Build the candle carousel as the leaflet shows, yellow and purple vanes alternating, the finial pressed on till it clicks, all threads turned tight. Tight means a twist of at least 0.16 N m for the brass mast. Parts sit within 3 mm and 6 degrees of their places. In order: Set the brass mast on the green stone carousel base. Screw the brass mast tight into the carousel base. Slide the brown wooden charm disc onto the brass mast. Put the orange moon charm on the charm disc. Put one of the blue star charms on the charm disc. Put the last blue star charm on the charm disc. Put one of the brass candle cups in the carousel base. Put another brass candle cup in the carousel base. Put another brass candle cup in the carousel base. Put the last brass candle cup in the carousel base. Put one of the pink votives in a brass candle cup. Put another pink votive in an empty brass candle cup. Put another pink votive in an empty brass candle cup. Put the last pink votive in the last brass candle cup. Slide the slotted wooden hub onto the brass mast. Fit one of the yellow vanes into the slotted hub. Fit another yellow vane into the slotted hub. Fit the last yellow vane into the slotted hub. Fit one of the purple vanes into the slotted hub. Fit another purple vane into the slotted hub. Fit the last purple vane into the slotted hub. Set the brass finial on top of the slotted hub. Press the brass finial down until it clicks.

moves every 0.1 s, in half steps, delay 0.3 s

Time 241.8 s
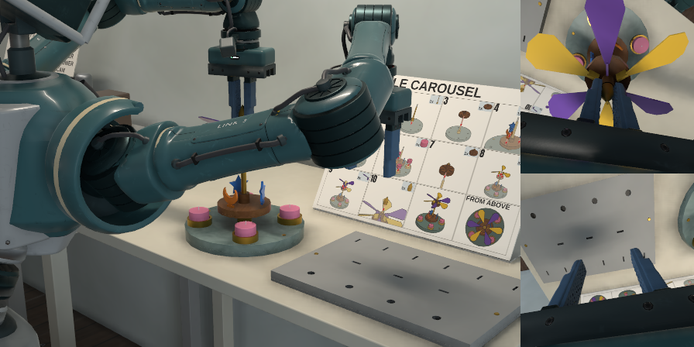C517 R543583519500600500425500566060e524546449 L493574570501600499410501544015e426522605

L500502500
L500506500
L500512500
L500516500
L500500500
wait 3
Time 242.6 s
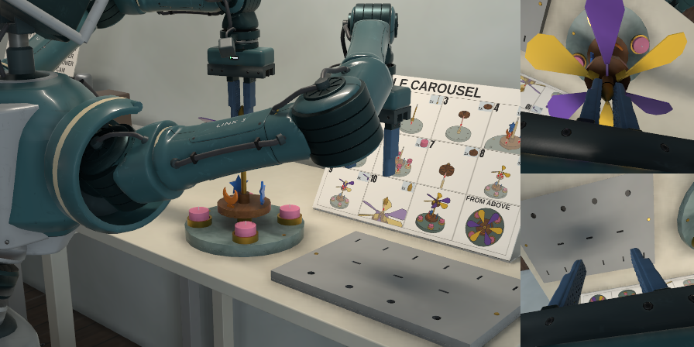C517 R543583519501600500425501566060e524546449 L493574570501600500410501544015e425522605

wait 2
L500502500
L500508500
L500512500
L500500500
hold
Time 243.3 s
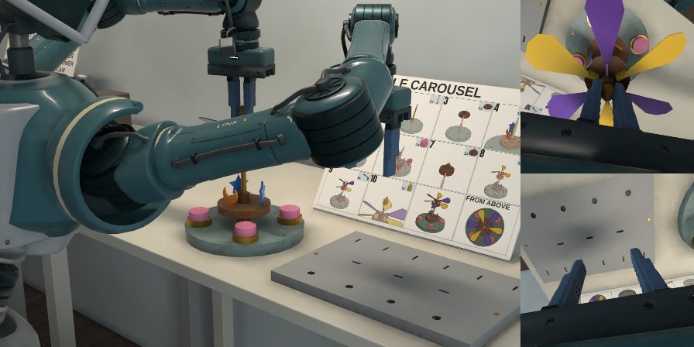C517 R543583519500600500425501566060e524546449 L493574570501600499410501544015e426522605

hold
hold
hold
hold
hold
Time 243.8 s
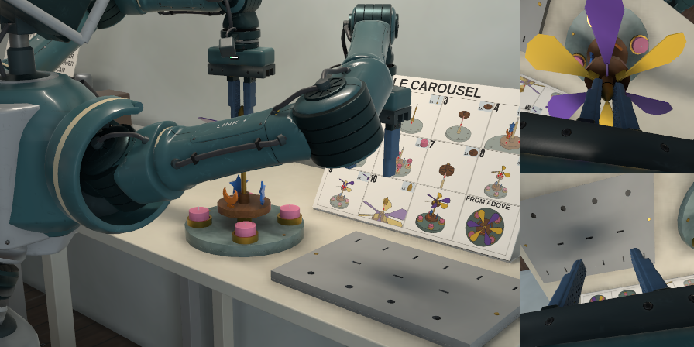C517 R543583519500600500425501566060e524546449 L493574570501600499410501544015e426522605

L500504500
L500510500
L500514500
L500500500
hold
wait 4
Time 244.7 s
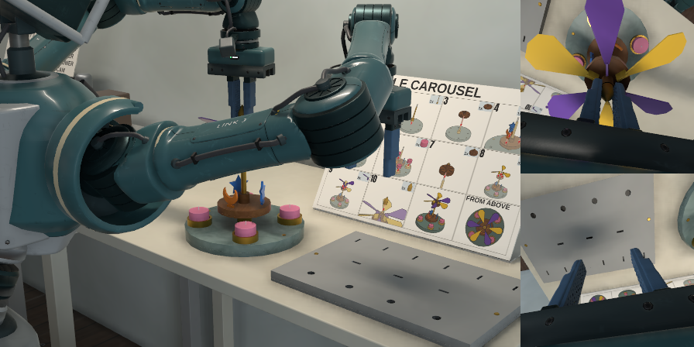C517 R543583519500600500425501566060e524546449 L493574570501600499410501544015e426522605

L500500500500500500510
hold
hold
hold
L500498500
L500490500
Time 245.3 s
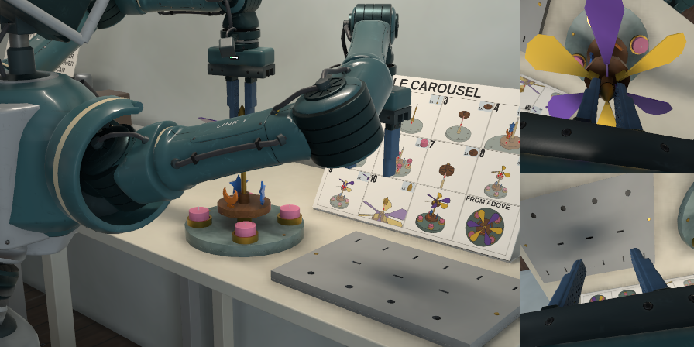C517 R543583519500600500425501566060e524546449 L493574570501600499410501544024e426522605

L500480500
L499470498
L499464498
L498468504
L496480505
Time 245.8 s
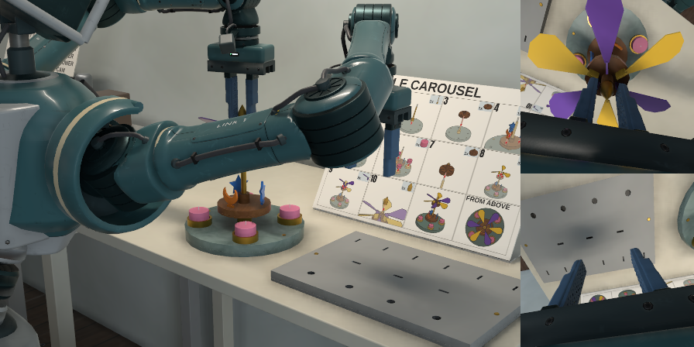C517 R543583519500600500425501566060e524546449 L493572570501600499410501544025e425522605

L498490504
hold
hold
L500500500500500500475
hold
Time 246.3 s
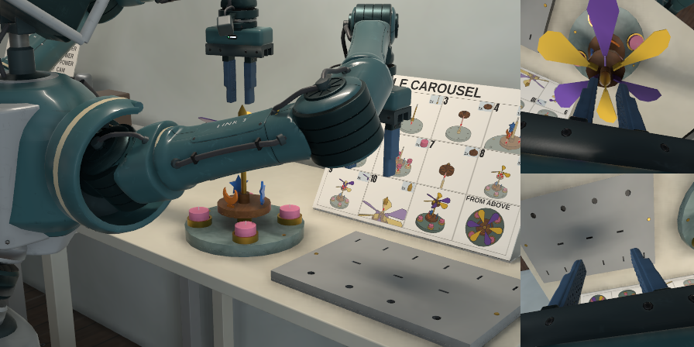C517 R543583519500600500425501566060e524546449 L492565571501600499410501544025e424520604

hold
hold
hold
hold
hold
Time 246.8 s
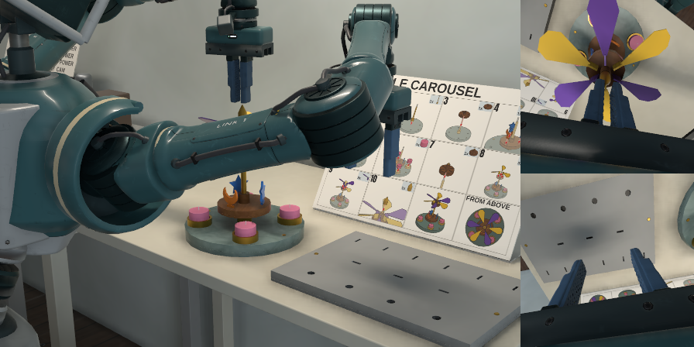C517 R543583519500600500425501566060e524546449 L492565571501600499410501544005e424520603

hold
L500502500
L500506500
L500510500
L500512500
L500512500
L500514500
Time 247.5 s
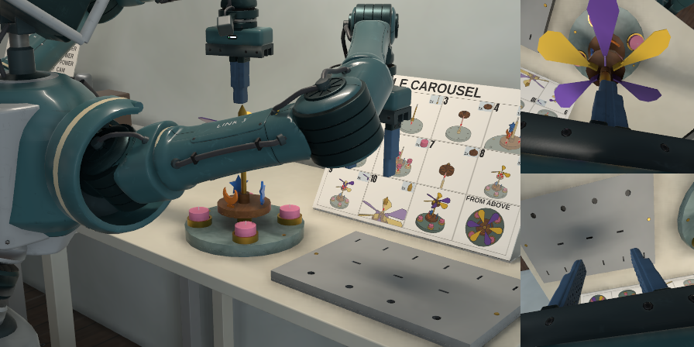C517 R543583519500600500425501566060e524546449 L492566570501600499410501544000e424520604

L501516502
hold
hold
L500512500
L500504500
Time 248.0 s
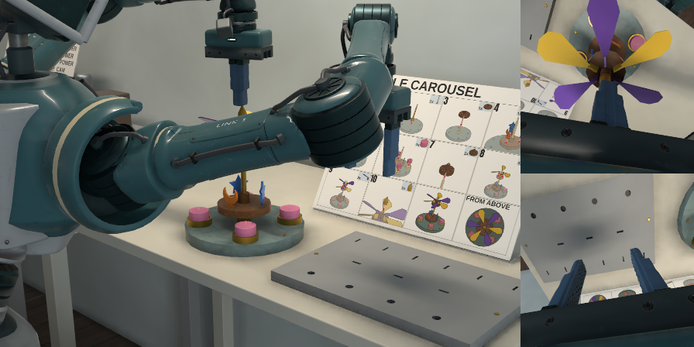C517 R543583519501600500425501566060e524546449 L492567570502600499410502544000e424520604

L500496500501500502526
L500494500
hold
hold
hold
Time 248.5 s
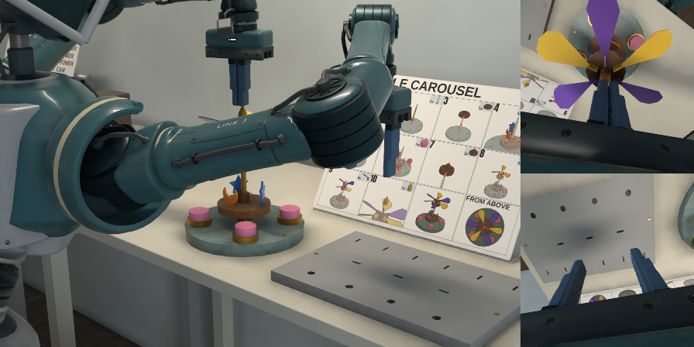C517 R543583519500600500425500566060e524546449 L492566570501600500410501544006e424520604

hold
L500502500
L502512499
L505522497
L503528498
L502528499
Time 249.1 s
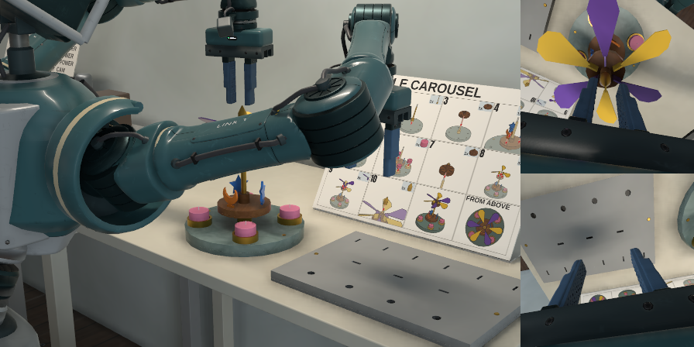C517 R543583519500600500425501566060e524546449 L492566570501600500410501544026e424520604

L500524500
L500518500
L500510500
hold
hold
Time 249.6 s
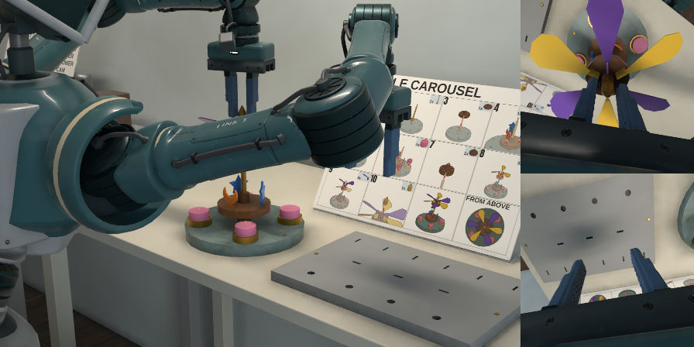C517 R543583519500600500425501566060e524546449 L493573570501600500410501544026e426522605

L501500502500500500474
hold
L500500500
hold
hold
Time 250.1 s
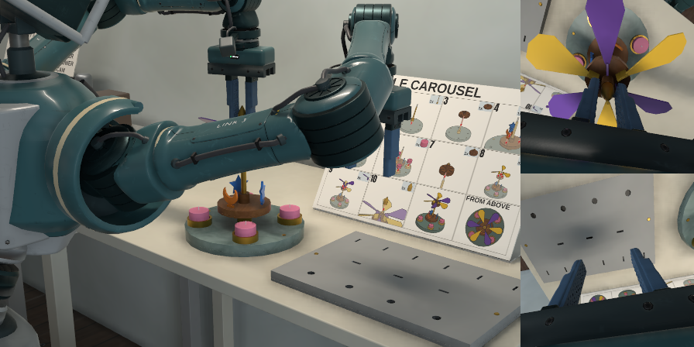C517 R543583519500600500425501566060e524546449 L493574570501600500410501544017e426522605

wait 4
L500498500
L500496500
L500494500
hold
hold
hold
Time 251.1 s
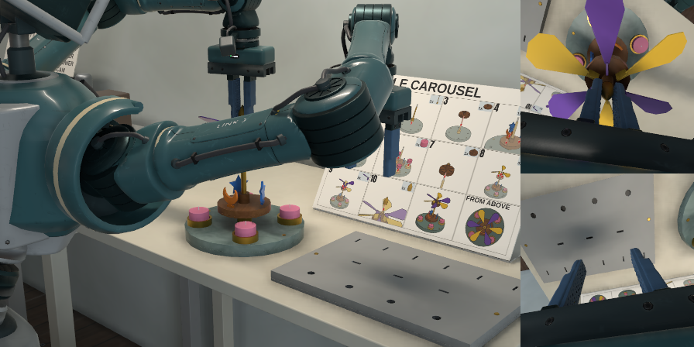C517 R543583519500600500425501566060e524546449 L493573570501600500410501544015e426522605

L499502498
L499506498
hold
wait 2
L500502500498500501510
L500502500498500501509
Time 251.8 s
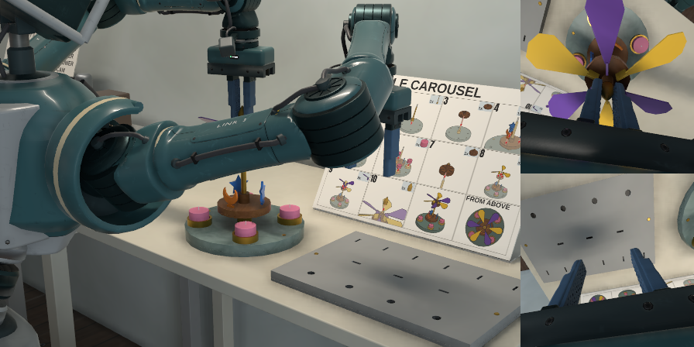C517 R543583519500600500425501566060e524546449 L493574570501600500410501544015e426522605

hold
hold
hold
hold
hold
L500478500
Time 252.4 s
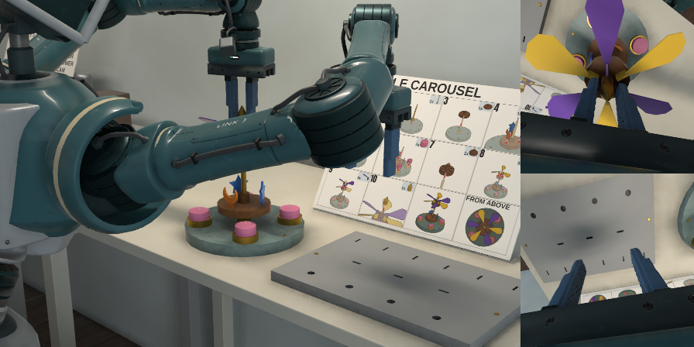C517 R543583519500600500425501566060e524546449 L493574570500600499410501544024e426523605

L498456501
L490446507
L478452517
L450472541
L423494562
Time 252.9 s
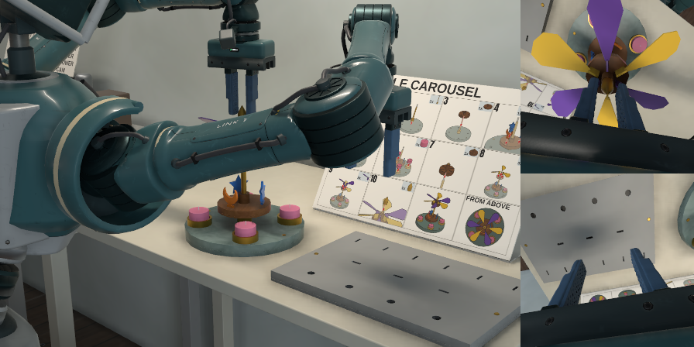C517 R543583519500600500425501566060e524546449 L493569570500600499410501544024e425521604

L411512575
L406526578500500500536e400510570
L404534580
L401538579501500502500
L403542578
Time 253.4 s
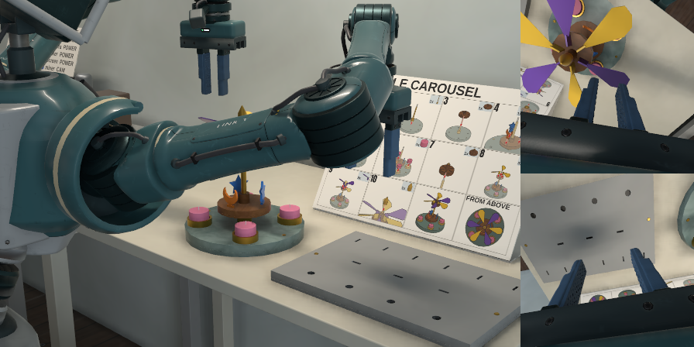C517 R543583519500600500425500566060e524546449 L478564582501600499410501544024e410519615

L405544577
L408544575
L416542569
L435532554e426540512
L454524536e449524503
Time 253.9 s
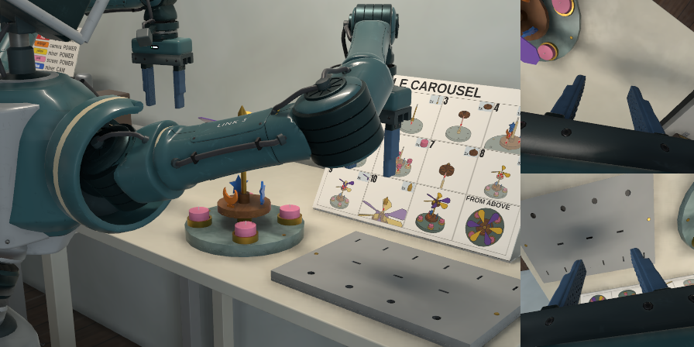C517 R543583519500600500425500566060e524546448 L452574603501600500410501544060e381528631

L478512517
hold
hold
hold
hold
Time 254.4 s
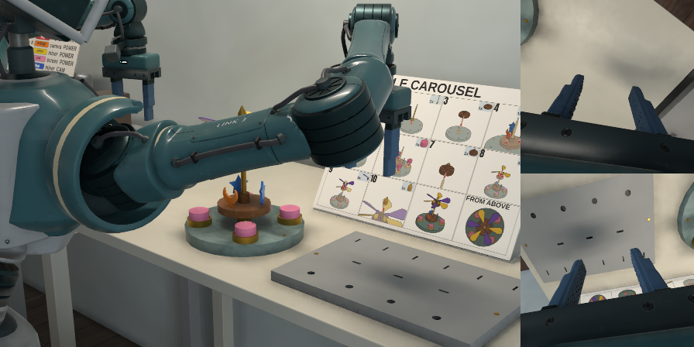C517 R543583519500600500425500566060e524546448 L436582616501600500410501544060e363538634

hold
hold
hold
hold
hold
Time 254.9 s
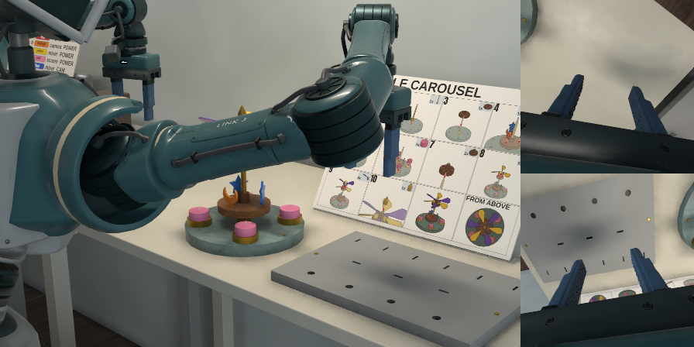C517 R543583519500600500425501566060e524546449 L436582616501600500410501544060e364538634

hold
hold
hold
hold
hold
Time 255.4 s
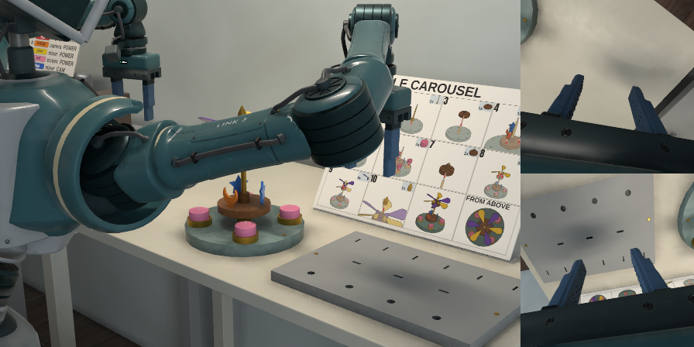C517 R543583519500600500425501566060e524546448 L436582616501600500410501544060e364538634

done
